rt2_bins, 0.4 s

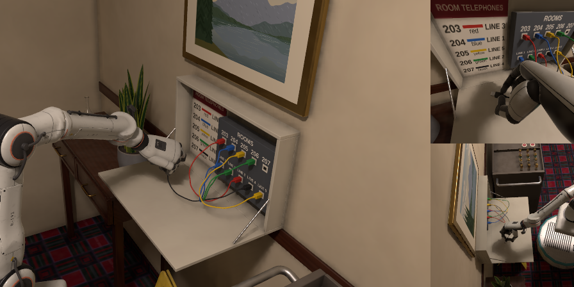R 534 475 68, 14 53 -83, 97 -25 0, 1, tips 23 49 154, 26 80 157, 9 64 89, -14 61 79, -31 60 72. Base. Camera 298 -846 821, 27 86 -44, 96 -26 7

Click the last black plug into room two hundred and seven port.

0 105 62 126 127 128 75 254 128 128 128 128 128 128 128 128 128 128 128 128 128 128 128 128 128 128
